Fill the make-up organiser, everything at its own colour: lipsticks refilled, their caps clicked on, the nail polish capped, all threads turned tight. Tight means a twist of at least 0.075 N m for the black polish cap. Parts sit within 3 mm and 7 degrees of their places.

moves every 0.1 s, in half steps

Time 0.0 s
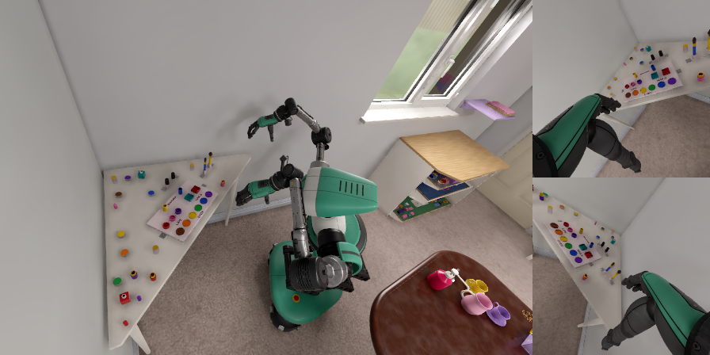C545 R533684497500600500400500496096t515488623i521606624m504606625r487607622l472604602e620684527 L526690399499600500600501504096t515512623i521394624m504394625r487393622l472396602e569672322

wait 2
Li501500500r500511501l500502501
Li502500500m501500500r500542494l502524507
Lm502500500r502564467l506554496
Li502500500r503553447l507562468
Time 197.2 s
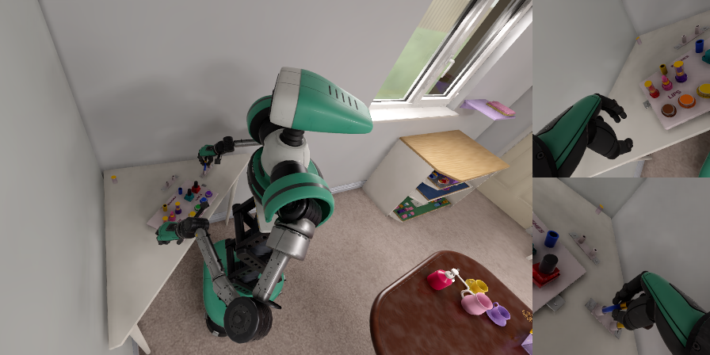C545 R465734489496598517402493520006t515534625i524553626m506555625r490540566l479539559e573671494 L455726367499600501596501472038t515479625i524427626m506427626r490460566l479461560e523664287

R498456498t502519494i498493497m500495497r500500497l500500497
R493448484500496500500t502522492i497491496m500491496l501500497
R483442466500492500500i497490496m499490495r500500497e481496523
R469448442500486500500r500500497l501501498
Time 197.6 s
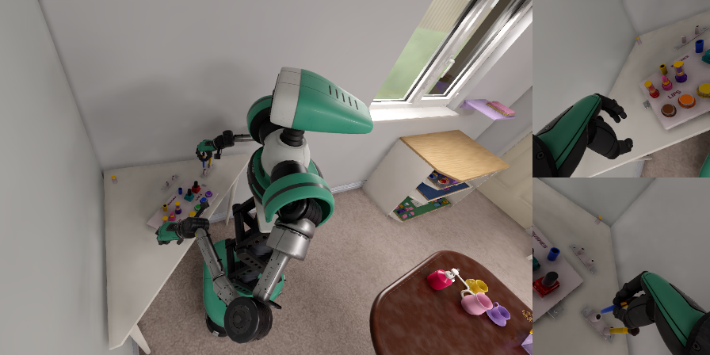C545 R464724485496598517402493517002t515538624i523553625m506556625r491540563l479539557e571670497 L455726367499600501596501472038t515479625i524427626m506427626r490460566l479461560e523664287

R459460424500482500500t502518493l500500498
R455474415500480500500r500500497l500500498
R454484410500480500500r500500497l500500498
R454494408498478500500
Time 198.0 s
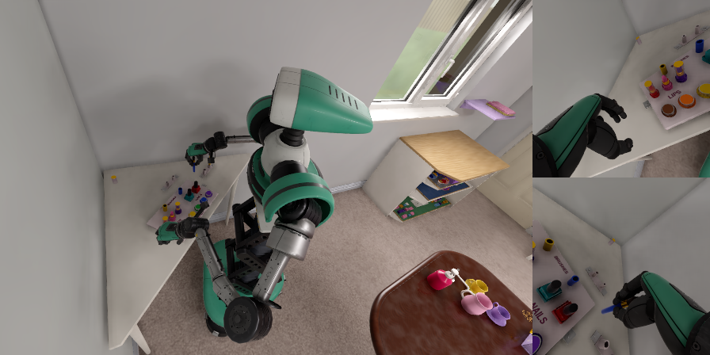C545 R455718468493598517400493503001t515538624i523553625m505555625r491540560l479539554e557677500 L455726367499600501596501472038t515479625i524427626m506427626r490460566l479461560e523664287

R454502410498478500500r499501497l500501498
R455508413500480500500
R458512420500482500500e429534479
R470520440498486500500t501518493r500501499l500501499
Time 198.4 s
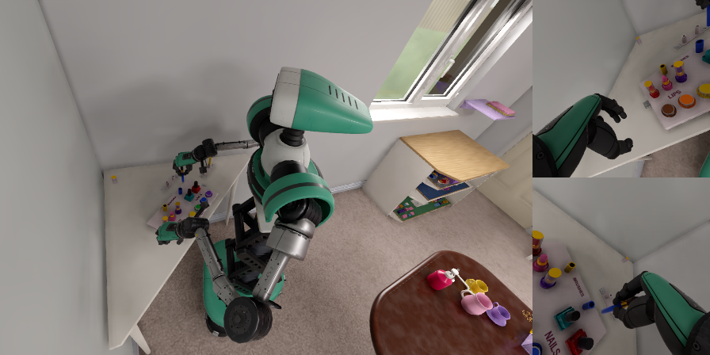C545 R444720448491598516401493487001t515538624i523553625m505555625r490541557l479541552e541686497 L455726367499600501596501472038t515479625i524427626m506427626r490460566l479461560e523664287

R483526466498492500500
R495520487
R500508498r500501499l500501499
R502502500
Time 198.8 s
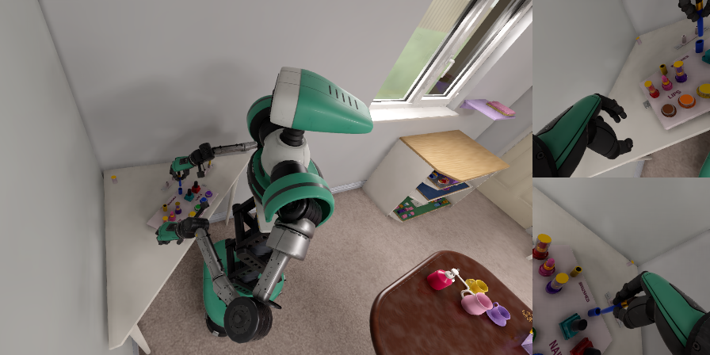C545 R443723445491598515401493485001t515538624i523553625m505555625r490542556l478542551e538687495 L455726367499600501596501472038t515479625i524427626m506427626r490460566l479461560e523664287

hold
hold
R500500500
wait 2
R502500500496500501500
R502500500487498501500
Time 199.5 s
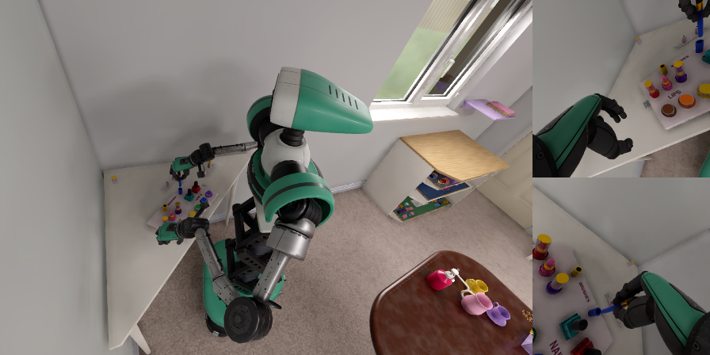C545 R443723445491599514401493486001t515538624i523553625m505555625r490542556l478542551e538687495 L455726367499600501596501472038t515479625i524427626m506427626r490460566l479461560e523664287

R502502500485498501500
R502506500
R502510500
R500512500
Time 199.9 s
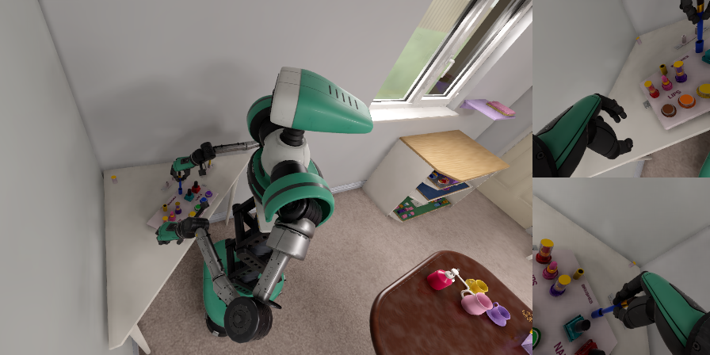C545 R443724445490599507402491485001t515538624i523553625m505555625r490542556l478542551e541686496 L455726367499600501596501472038t515479625i524427626m506427626r490460566l479461560e523664287

R500512500
R500510500
R500512500
R500512500
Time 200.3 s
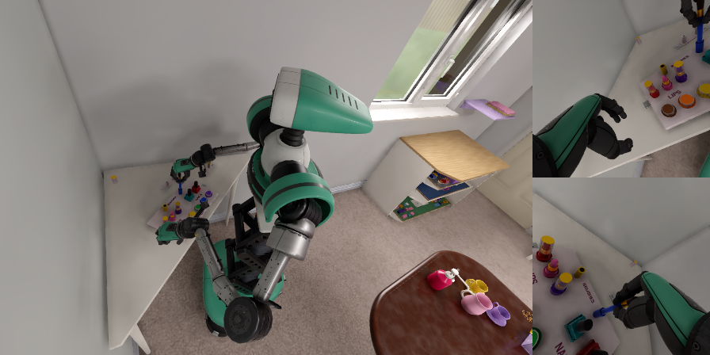C545 R443727445490599507401492485001t515538624i523553625m505555625r490542556l478542551e541686495 L455726367499600501596501472038t515479625i524427626m506427626r490460566l479461560e523664287

R500508500
hold
hold
hold
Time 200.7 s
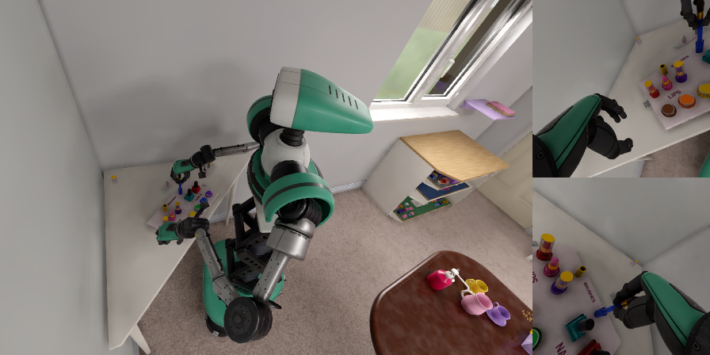C545 R443728445490599507401491485001t515538624i523553625m505555625r490542556l478542551e541686495 L455726367499600501596501472038t515479625i524427626m506427626r490460566l479461560e523664287

R500512500
R500524500t500518493r500501500
R502530500
R500526500t500513495i499493497m500492496
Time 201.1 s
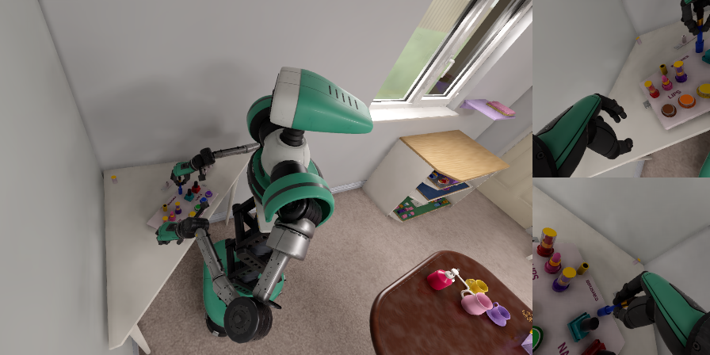C545 R443732445490599507401492485001t515538624i523553625m505556625r490543556l478542551e542687494 L455726367499600501596501472038t515479625i524427626m506427626r490460566l479461560e523664287

R500520500t500505499i500498499m500497499
R500510500t500499500i500501500m500501500r500499500
R500504500i500502500m500501500
Rt501498499i500503500m500502499
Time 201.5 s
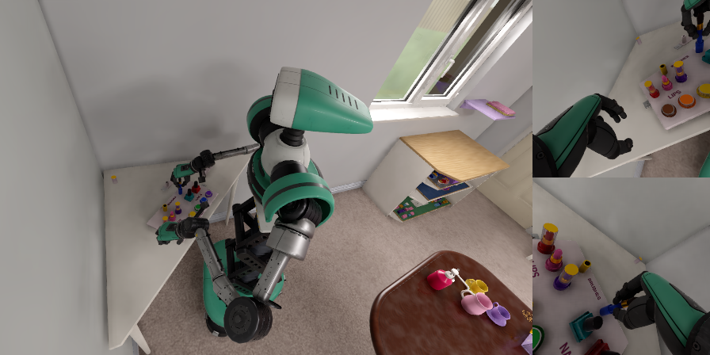C545 R443735445490599507401492485005t514536624i524554625m505557625r490542556l478542551e542687494 L455726367499600501596501472038t515479625i524427626m506427626r490460566l479461560e523664287

R500500500t501498500i500503500m500502500
R500498500t500494500i500508500m500506500r500500501l500499501
R500484500t500489500i499515500m501512500r500499502
R500468500t500491500i500513500m501510500r500499506l501498505
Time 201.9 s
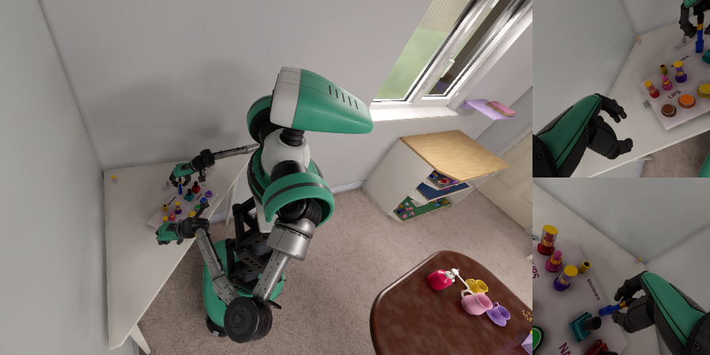C545 R443733445490599507401491485022t515528624i523565625m505566625r490541557l478541552e542687494 L455726367499600501596501472038t515479625i524427626m506427626r490460566l479461560e523664287

R500454500i500508500r500499505l501499503
R500444500l501498506
R500438500r500500502
R496436499r500500502l500499504
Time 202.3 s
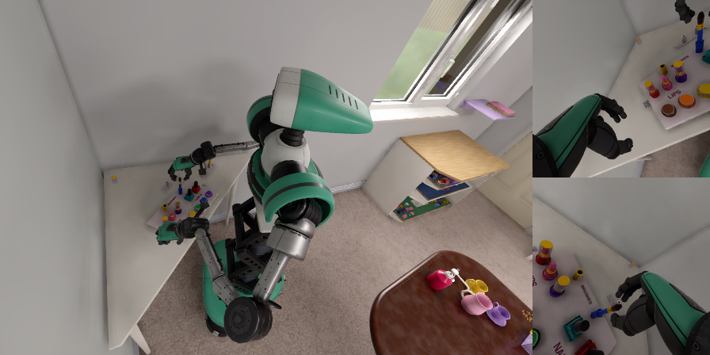C545 R443722445490599507401491485030t515525624i524569625m506569625r490541563l479539558e541686496 L455726367499600501596501472038t515479625i524427626m506427626r490460566l479461560e523664287

R478436489497500495500e453504502
R459434479493500492500r500500502
R448430475492500490500r500500502
R448426475492500490500
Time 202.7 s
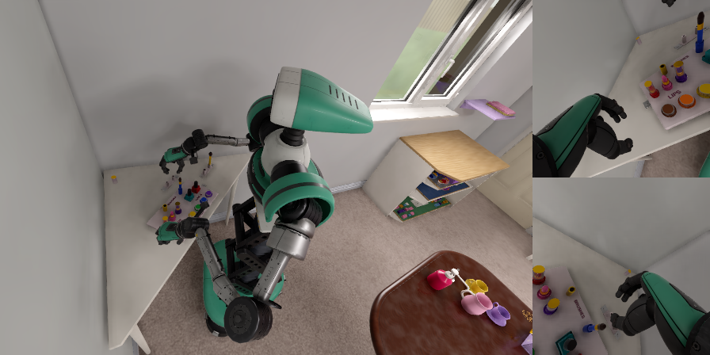C545 R437709442495600504401495485030t515525624i524569625m506569625r490540565l478539559e527688494 L455726367499600501596501472038t515479625i524427626m506427626r490460566l479461560e523664287

R456422478493500492500
R467426483495500495500r500500501
R478442489495500497500
R485460493
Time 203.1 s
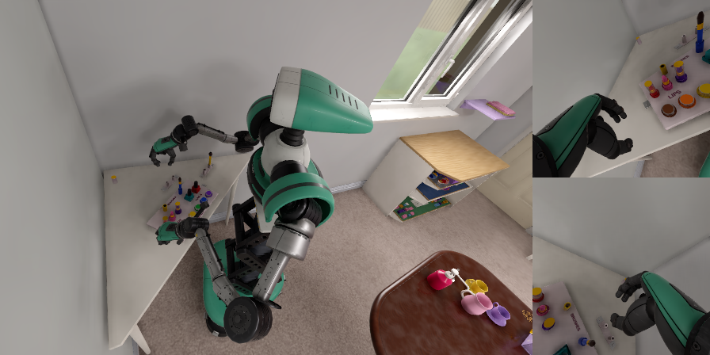C545 R429695438499600499401499485030t515525624i524570625m506569625r490540566l479539559e511688489 L455726367499600501596501472038t515479625i524427626m506427626r490460566l479461560e523664287

R493480496
hold
hold
hold
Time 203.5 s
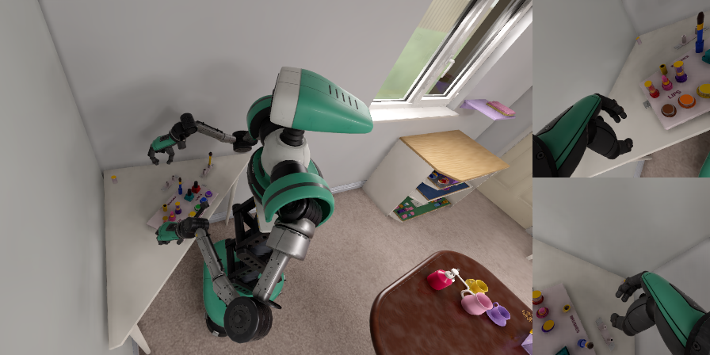C545 R428692437499600499401499485030t515525624i524570625m506569625r490540566l479539559e509688488 L455726367499600501596501472038t515479625i524427626m506427626r490460566l479461560e523664287

R500498500
R497496487498500500500e488496499
R491490465498498500500e470492496
R488484442498498502500e451484492
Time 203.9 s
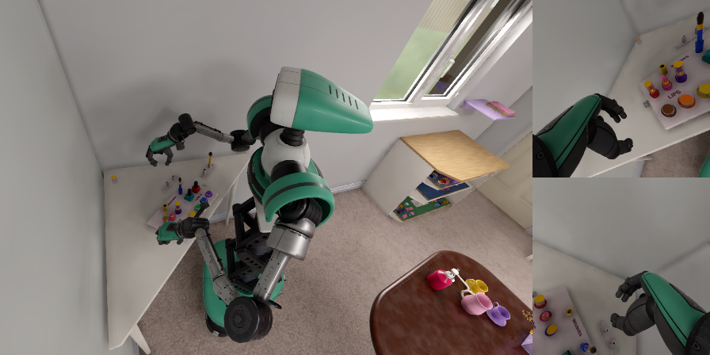C545 R427691432499600498401499484030t515525624i524570625m506569625r490540566l479539559e506687488 L455726367499600501596501472038t515479625i524427626m506427626r490460566l479461560e523664287

R485480425498498502500e437478489
R485478417497498504500e431470487
R488478422499498504500e431464487
R491482437501500504500e439462489
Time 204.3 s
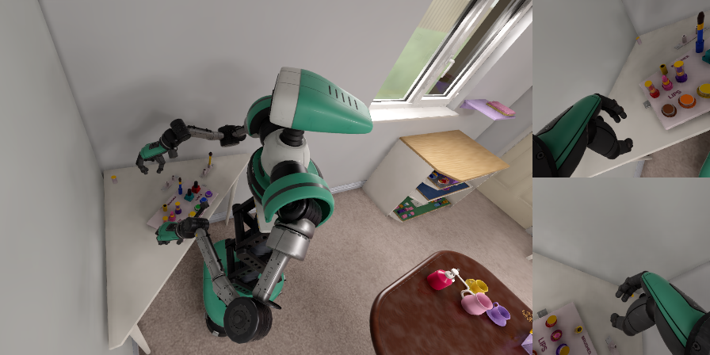C545 R425687417497600497401497483030t515525624i524570625m506569625r490540566l479539559e492681485 L455726367499600501596501472038t515479625i524427626m506427626r490460566l479461560e523664287

R491488453504500503500e451466492
R494492470504500503500e466474495
Re484486499
R500498498
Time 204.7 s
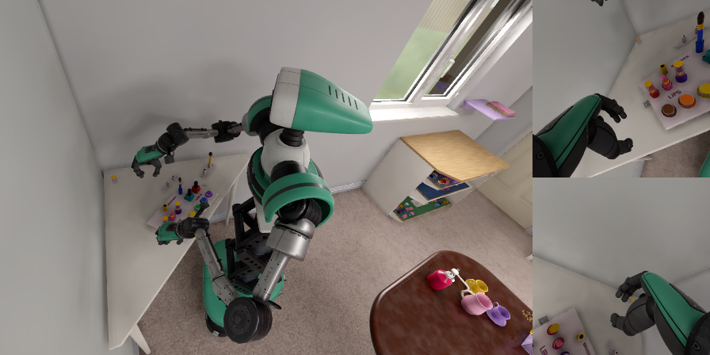C545 R423685411496600500401496483030t515525624i524570625m506569625r490540566l479539559e485676484 L455726367499600501596501472038t515479625i524427626m506427626r490460566l479461560e523664287

R500498500
hold
hold
R500506498e503510495 L500504500e507514504
R500520498e507534487 L500520500e521544508
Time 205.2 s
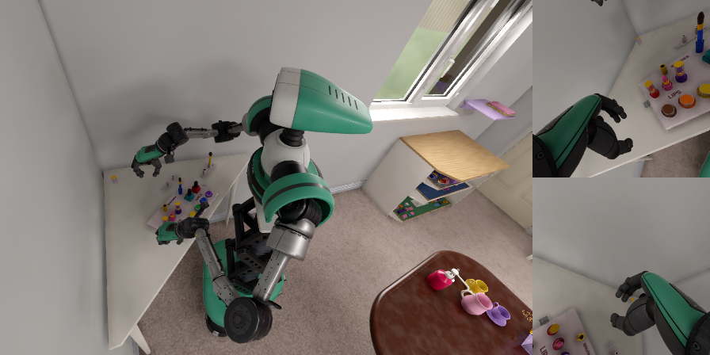C545 R423686410496600499402495483030t515525624i524570625m506569625r490540566l479539559e485676483 L455727367499600501596501472038t515479625i524427626m506427626r490460566l479461560e523665287

R500538500e510558482 L502538500e528574514
R500550500e510572480 L502550500500500498500e531588517
R500552500e510572480 L500552500e531588519
R500546500e508568479 L500548500e529582518
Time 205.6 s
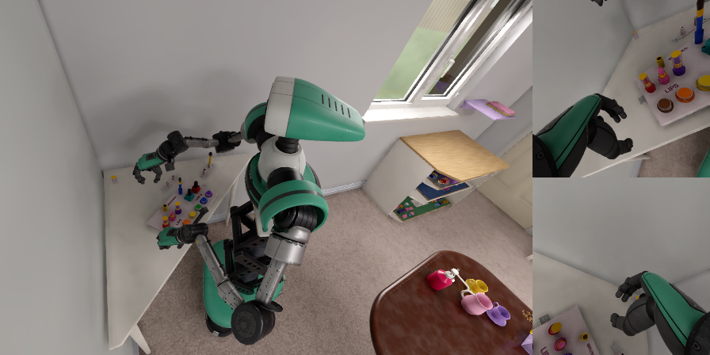C545 R423696410496600499401496483030t515525624i524570625m506569625r490540566l479539559e487690480 L455736367500600501596500472038t515479625i524427626m506427626r490460566l479461560e529682291

R500534500e503562478 L500536500e525576518
R502518498e499552475 L500518500e521564515
Re500528482 L500504500500500502500e516538512
R500496500
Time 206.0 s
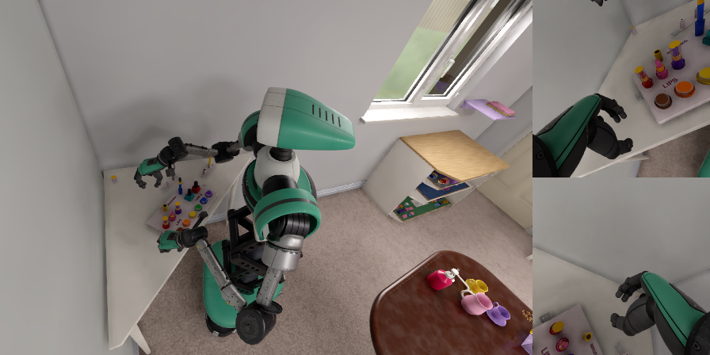C545 R423701410496600499401496483030t515525624i524570625m506569625r490540566l479539559e488701475 L455742367500600501596500472038t515479625i524427626m506427626r490460566l479461560e534695294

hold
hold
hold
R490512508500504500500t500497500i500502500m500503500
